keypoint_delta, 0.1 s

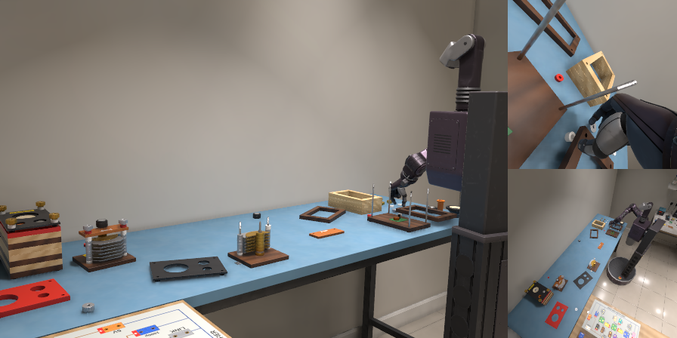R 583 398 1795, 23 96 17, -58 0 81, 16, tips 13 19 105, 13 59 105, 5 36 63, -8 34 56, -17 32 50. Base. Camera 455, 0 15 99, 100 -1 0

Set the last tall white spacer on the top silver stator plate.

R499508498496501505502501497t500500500i500499500m500501500r500499500l500500500 B500500500
